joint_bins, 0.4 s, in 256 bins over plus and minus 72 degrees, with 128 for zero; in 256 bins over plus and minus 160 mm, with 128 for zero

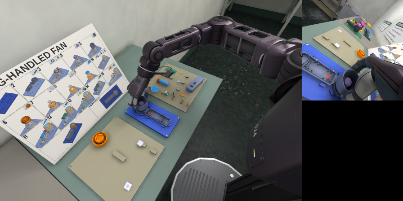R joints 76 48 -84 102 94 -53 -24, 485 -87 55, 0 -1 -100, 29 96 -1, 46, tips 13 9 105, 20 67 105, 6 66 105, -9 35 47, -18 35 43. Torso joints 597. Base. Camera 278 238 561, 27 -55 -79, -91 -42 -2

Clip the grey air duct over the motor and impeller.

126 127 128 127 127 130 127 97 128 128 128 128 128 128 128 128 128 128 128 128 128 128 128 128 128 128 128
